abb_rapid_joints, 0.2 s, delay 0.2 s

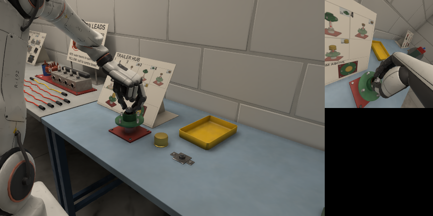R joints -41 20 95 -65 85 84, 577 262 120, 1 -1 -100, 61 -79 1, 21, tips 27 44 176, 34 81 176, 8 91 180, -15 61 80, -32 59 73. Torso joints 413. Camera 29 -461 492, 66 64 -39, 71 -71 2
MoveAbsJ [-40.5,20.4,95.0,-64.7,85.2,83.9], vmax, fine, tool0;
g_MoveTo 20.6;
Set_thumb [26.7,44.1,175.8];
Set_index [33.5,81.1,176.3];
Set_middle [8.2,91.0,179.6];
Set_ring [-14.8,60.5,79.7];
Set_little [-31.6,59.0,72.6];
Set_torso [413.1];

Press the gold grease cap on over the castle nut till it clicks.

MoveAbsJ [-40.5,20.0,94.7,-64.6,85.9,82.6], vmax, fine, tool0;
g_MoveTo 65.0;
Set_thumb [21.7,23.1,176.9];
Set_index [33.4,108.5,178.4];
Set_middle [9.3,108.7,177.7];
Set_ring [-14.7,57.7,89.7];
Set_little [-29.7,55.4,83.2];
